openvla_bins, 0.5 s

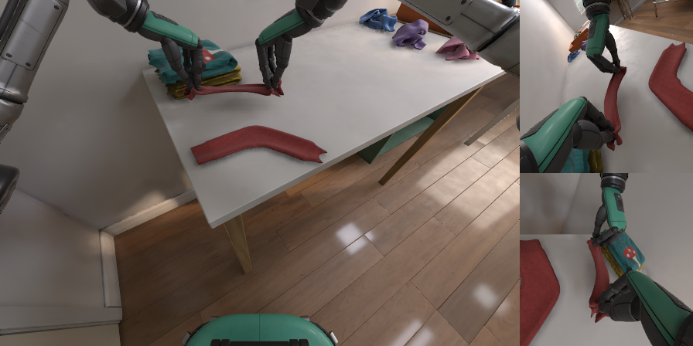R 30 -208 424, 1 60 80, -86 -40 31, 0, tips 16 42 125, 23 54 127, 3 49 126, -12 47 121, -28 49 109. L -150 -203 423, 1 59 81, -83 45 -32, 0, tips 13 -41 125, 21 -51 126, 2 -49 125, -12 -47 121, -28 -49 109. Base. Head 0 32. Camera 1087, 0 -59 -80

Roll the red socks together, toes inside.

140 127 95 128 128 128 0 128 128 128 128 128 128 128 128 128 128 128 128 128 128 128 140 127 95 128 128 128 0 128 128 128 128 128 128 128 128 128 128 128 128 128 128 128 128 128 128 128 128
